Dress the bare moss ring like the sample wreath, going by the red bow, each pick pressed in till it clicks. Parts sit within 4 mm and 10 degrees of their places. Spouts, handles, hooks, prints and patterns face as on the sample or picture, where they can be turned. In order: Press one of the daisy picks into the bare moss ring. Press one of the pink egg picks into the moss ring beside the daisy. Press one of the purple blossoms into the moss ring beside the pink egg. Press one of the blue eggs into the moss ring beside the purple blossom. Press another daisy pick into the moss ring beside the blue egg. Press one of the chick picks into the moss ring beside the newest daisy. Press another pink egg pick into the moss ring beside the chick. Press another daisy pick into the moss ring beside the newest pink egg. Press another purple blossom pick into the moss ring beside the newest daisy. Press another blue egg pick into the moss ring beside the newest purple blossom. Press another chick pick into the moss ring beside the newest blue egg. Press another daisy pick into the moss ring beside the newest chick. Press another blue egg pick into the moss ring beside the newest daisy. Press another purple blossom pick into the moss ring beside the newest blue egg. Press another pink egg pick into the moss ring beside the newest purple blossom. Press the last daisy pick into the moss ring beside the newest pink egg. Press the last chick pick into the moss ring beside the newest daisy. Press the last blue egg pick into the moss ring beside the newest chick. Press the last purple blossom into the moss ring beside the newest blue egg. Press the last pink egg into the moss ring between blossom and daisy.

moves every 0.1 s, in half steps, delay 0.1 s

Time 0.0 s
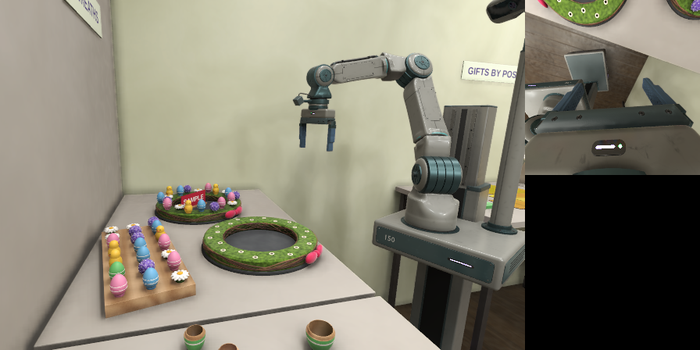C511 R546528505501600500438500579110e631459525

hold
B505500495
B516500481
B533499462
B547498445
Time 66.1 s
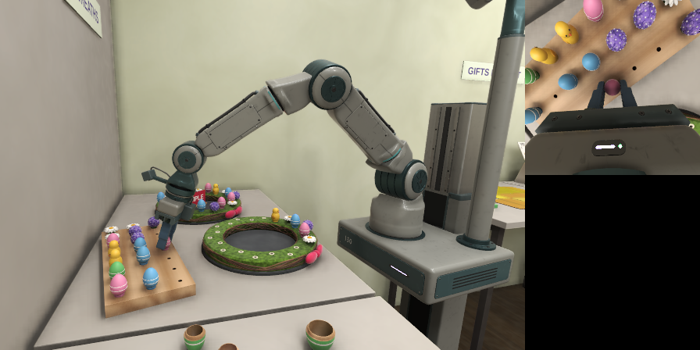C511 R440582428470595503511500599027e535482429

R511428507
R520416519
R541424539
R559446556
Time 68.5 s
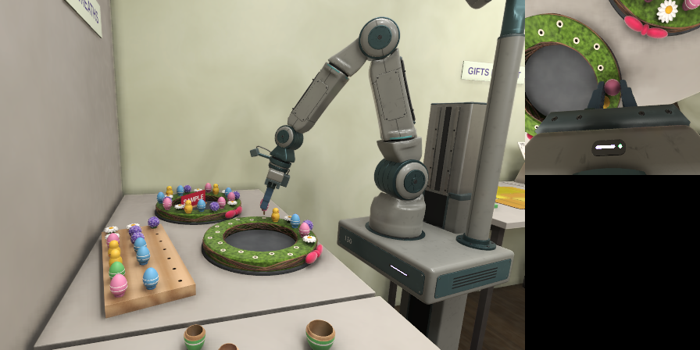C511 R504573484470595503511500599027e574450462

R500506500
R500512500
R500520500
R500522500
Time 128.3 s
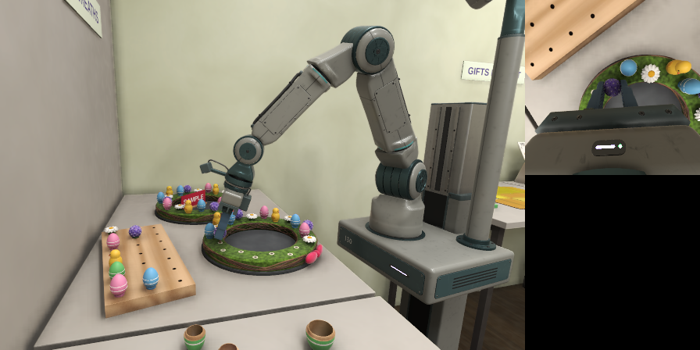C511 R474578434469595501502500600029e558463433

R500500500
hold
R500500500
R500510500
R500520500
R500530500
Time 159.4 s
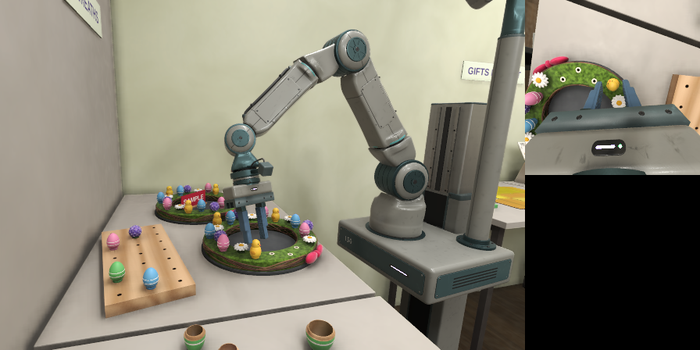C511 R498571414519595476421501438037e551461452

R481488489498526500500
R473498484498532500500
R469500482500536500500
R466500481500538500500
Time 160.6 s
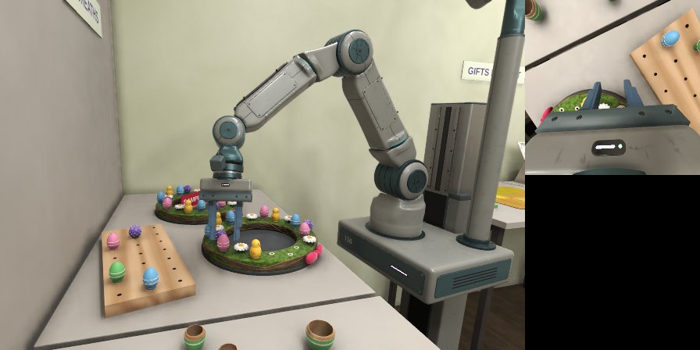C511 R480568404498595469400501509041e550463445

R466500481500538500500
R466500481500538500500
R466500481500538500500
R466498481500538502500
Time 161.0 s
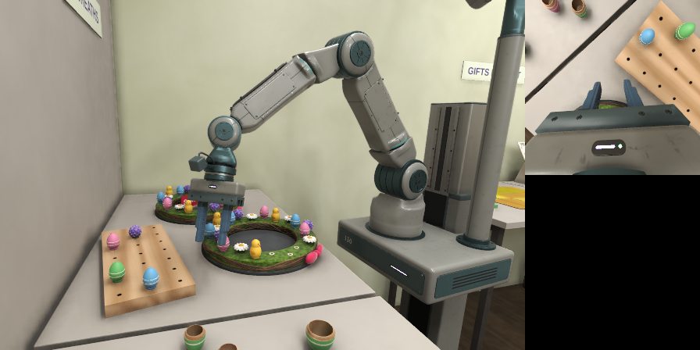C511 R472568399489595472408500538041e549465439

R466500481500540502500
R466502481500540500500
R466500481500538500500
R466498481500538500500
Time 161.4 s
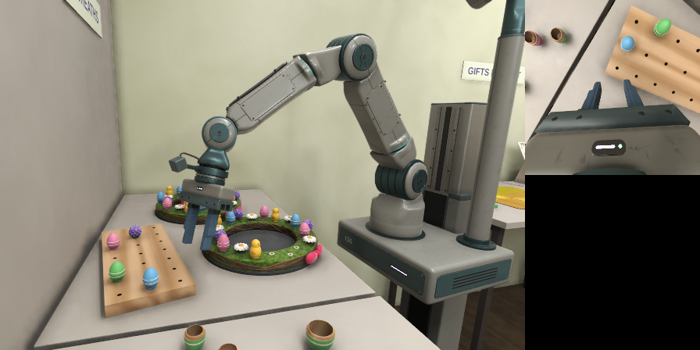C511 R466568396482595475420500560041e549467434

R468500480500538500500
R466500481500538500500
R466500481500538502500
R466500481500540502500
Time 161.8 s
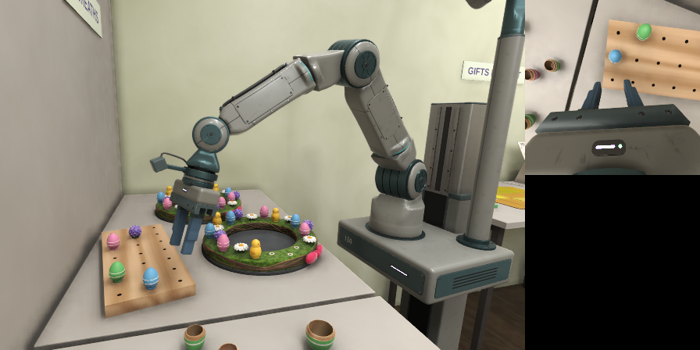C511 R459568392476595481439500579041e548471427

R466500481500540500500
R466502481500538500500
R466502481500538500500
R471506482500536500500
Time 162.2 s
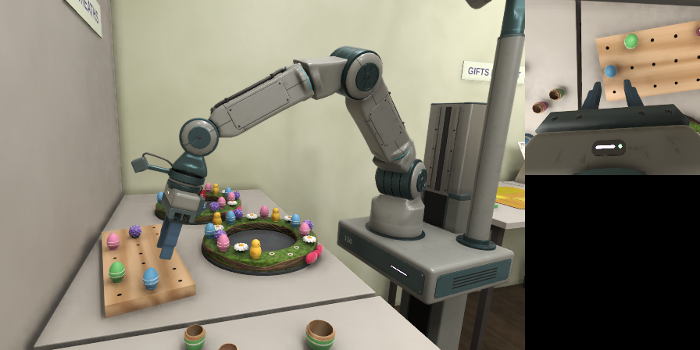C511 R451568388471595490466500594041e546479416

R473512486500532500500
R481520489500524502500
R488520495500516502500
R496514496
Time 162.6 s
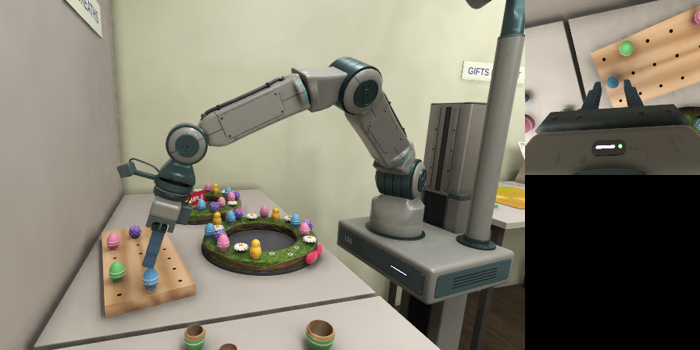C511 R447571385470595496483499599041e545485411

hold
R500500500
hold
R500504500
R500526502
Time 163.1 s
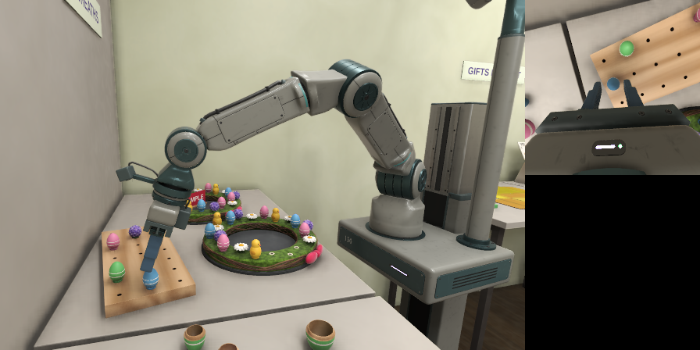C511 R447572385469595496485499599041e544486410

R498548502e491522489
R498552502
R500538500
R500518502
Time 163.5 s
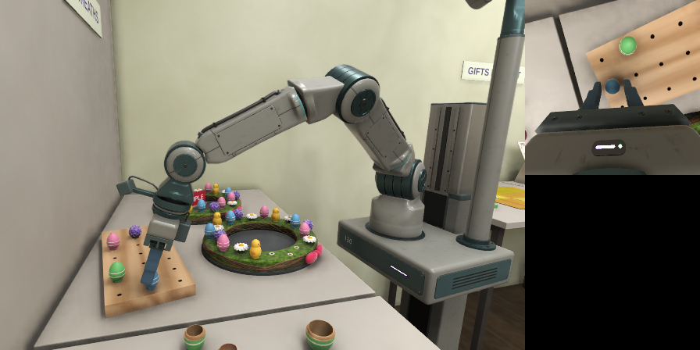C511 R446580385469595496484499599041e543490408

hold
hold
R502498500500500500474
hold
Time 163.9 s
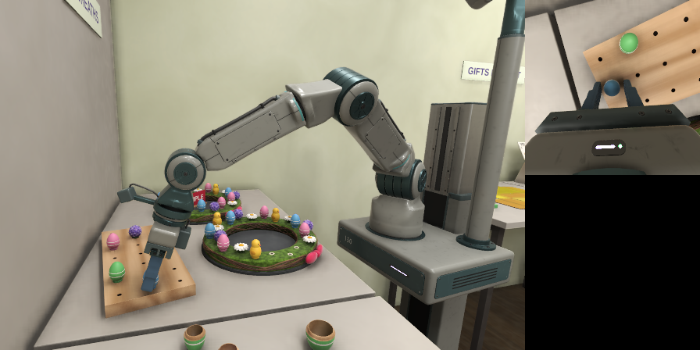C511 R446582386469595496485499599041e542490408

R500500500
hold
R500496500
R500478500
R502454500
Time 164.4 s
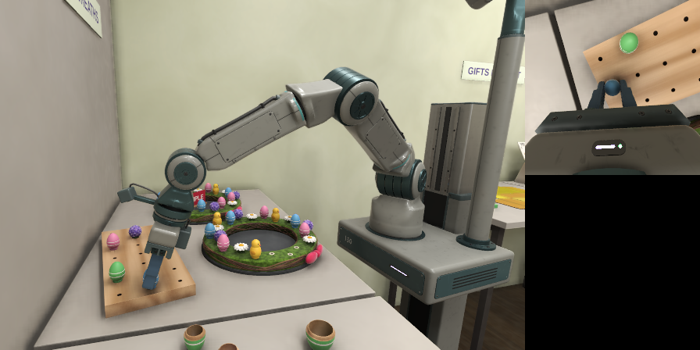C511 R446582385469595496485499599027e542490408

R508428505
R521416514
R544424529
R567444539
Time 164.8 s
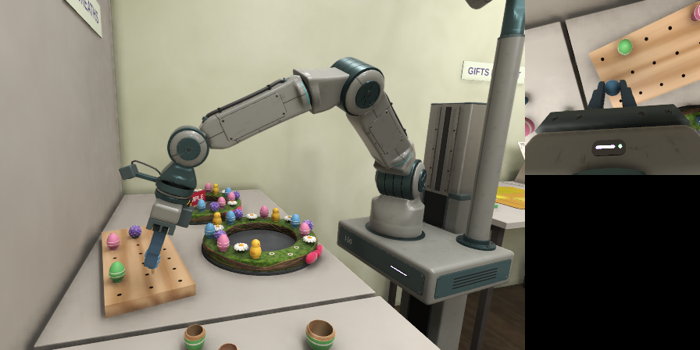C511 R448569387469595496485499599027e547483411

R584470548
R590488553
R593500555
R593500555e567446537
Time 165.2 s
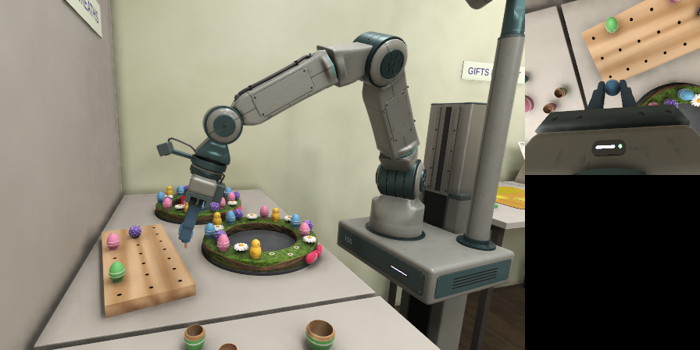C511 R464561396469595496485500599027e560469418

R593500555
R595500555
R595500555
R593500555
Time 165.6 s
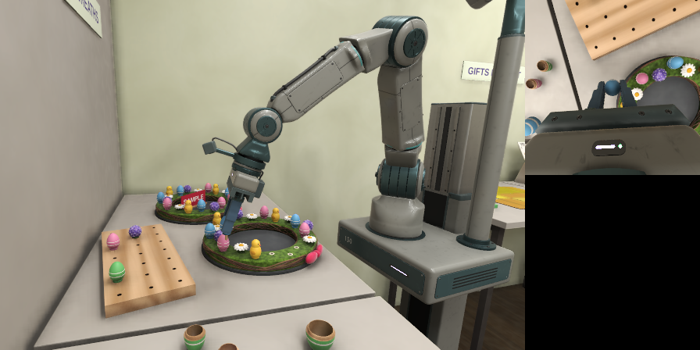C511 R483562407469595495485500599027e574458427

R586506551
R576516546
R557534534
R538548523
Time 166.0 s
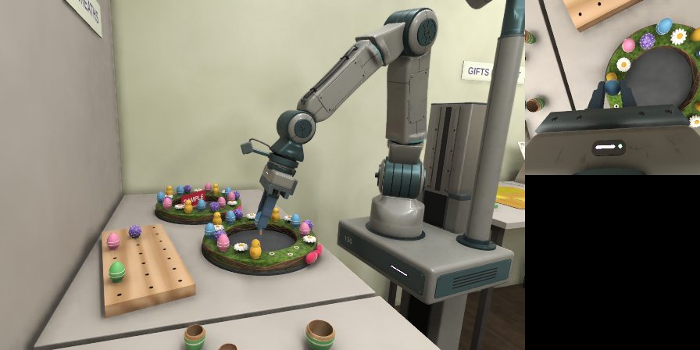C511 R501563417469595495484500599027e584451439

R521550510
R508538505
R502522502
hold
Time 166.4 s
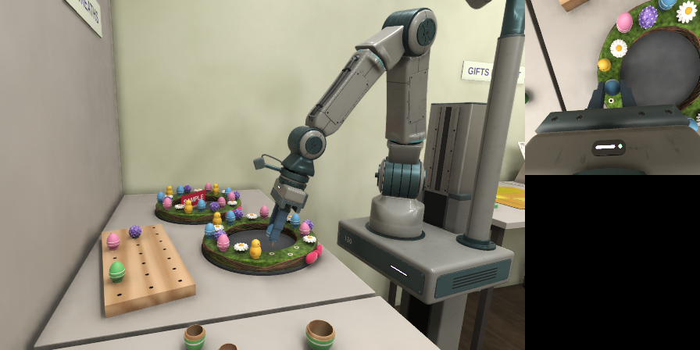C511 R507572420469595496485499599027e583452438

hold
hold
R500506500
R500514500
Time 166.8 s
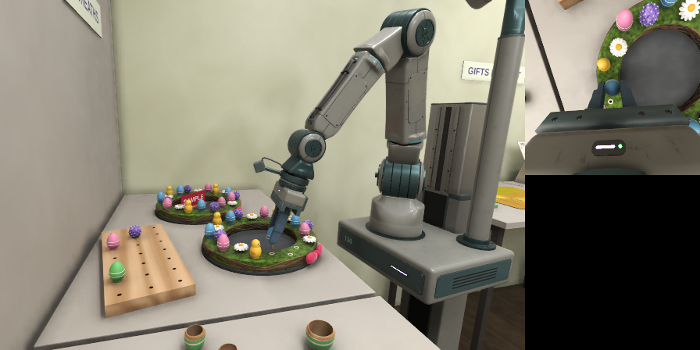C511 R507573420469595496485499599027e582452437

R500522500
R500522500
R500514500
hold
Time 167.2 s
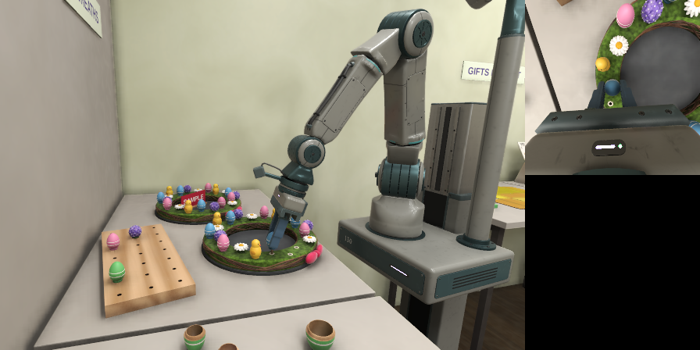C511 R507577420469595496485499599027e580453435

hold
hold
R500510500
R500522500
R500528500
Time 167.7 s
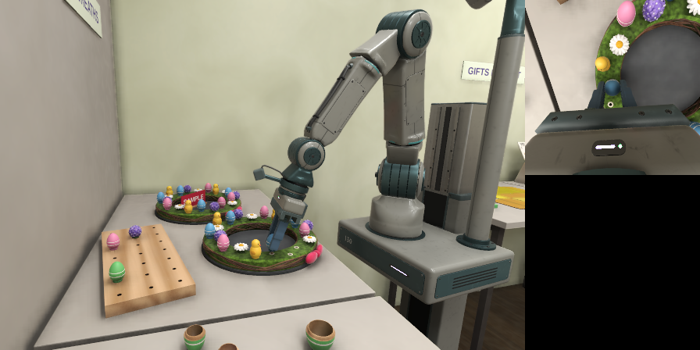C511 R507579420469595496484499599027e577454434

R500524502
R502524502500502498500
hold
R502524502
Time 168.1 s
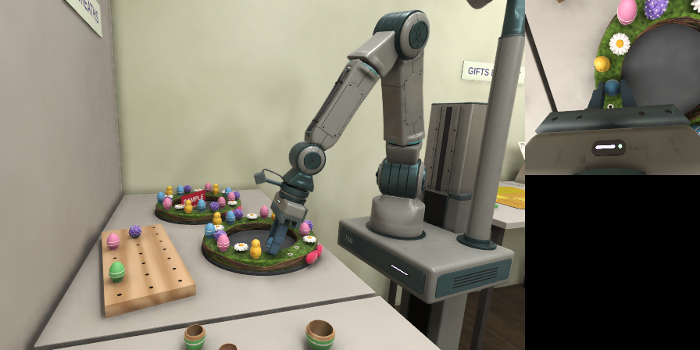C511 R507580420468595495485500599027e577454434

hold
R502522502
R502508502
R502496500
R502494500
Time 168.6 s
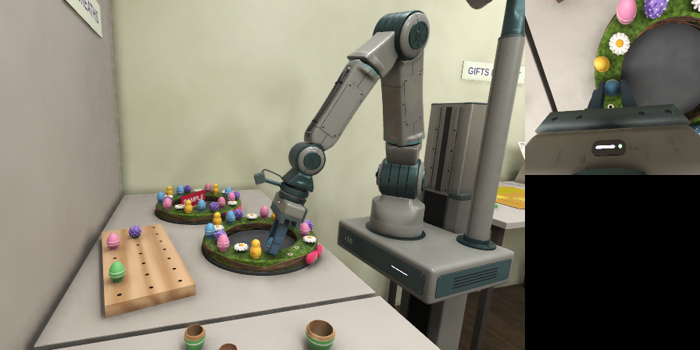C511 R507580420469595495485500599027e577454434

hold
R500492502
hold
R500492502500500500511
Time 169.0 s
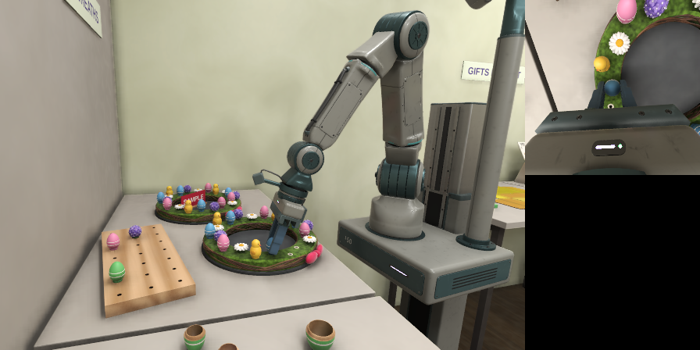C511 R507580420470595496485500599027e577454434

hold
hold
hold
R500500500
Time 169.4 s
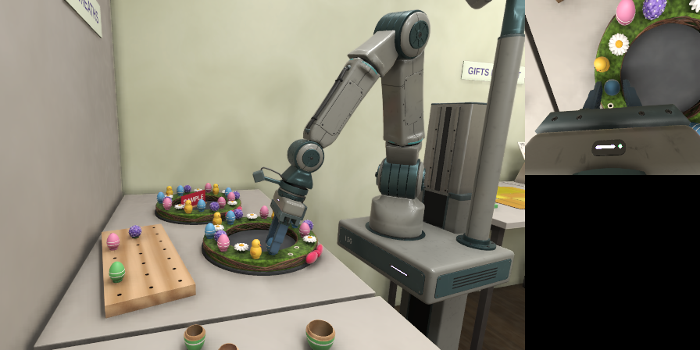C511 R507579420470595495485500599038e578454435

R500478500
R500456500
R496444502
R484450505500500500505
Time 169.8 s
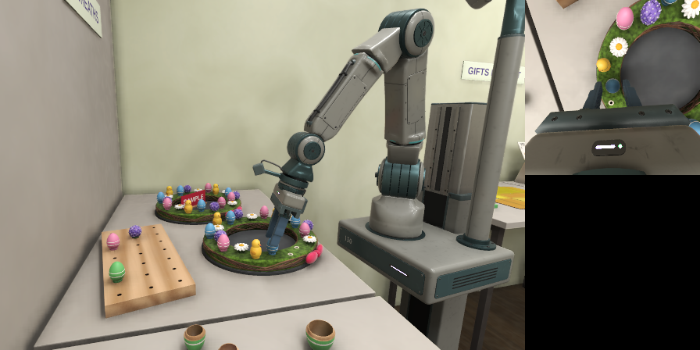C511 R507573420470595496485500599038e581452436

R459468509e496502498
R433488517
R408500523
R392502531
